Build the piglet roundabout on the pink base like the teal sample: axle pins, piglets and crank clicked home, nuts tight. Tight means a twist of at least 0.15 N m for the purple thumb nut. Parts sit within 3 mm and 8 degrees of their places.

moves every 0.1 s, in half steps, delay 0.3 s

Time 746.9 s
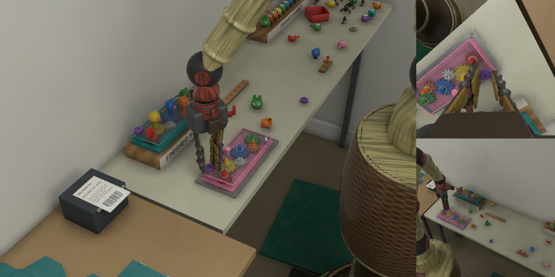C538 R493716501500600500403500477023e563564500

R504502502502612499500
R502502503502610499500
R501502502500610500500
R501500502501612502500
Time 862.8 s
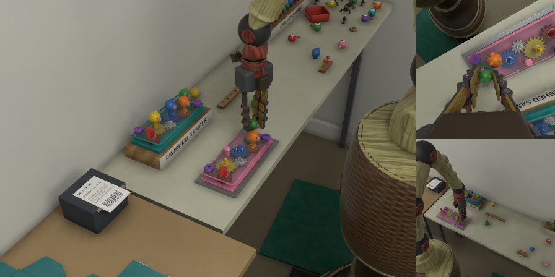C538 R523710536501600500417501445028e576551518

hold
R502504503
R499506503
R501510502
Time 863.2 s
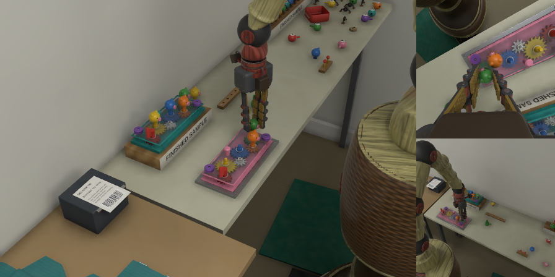C538 R523710536501600500417501445028e576551518

R502510503
R504512502
R502512503
R502516503
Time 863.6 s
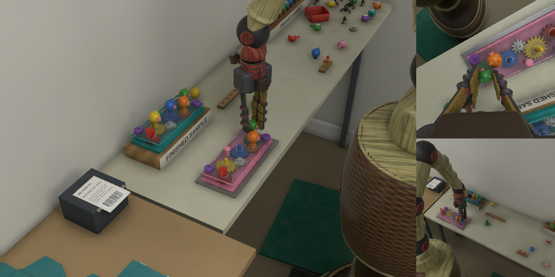C538 R523711536501600500417501445028e575552519

R502516503
hold
hold
R502506503498500501510
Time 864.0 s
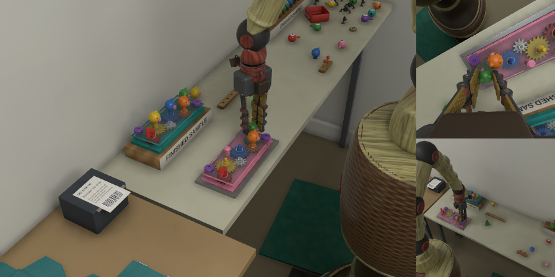C538 R523713536501600500417501445028e573553519

R502502503498500501509
hold
hold
hold
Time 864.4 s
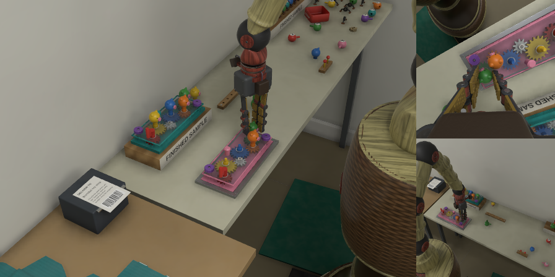C538 R523713536501600500417501445028e573553519

hold
R504500502
hold
hold
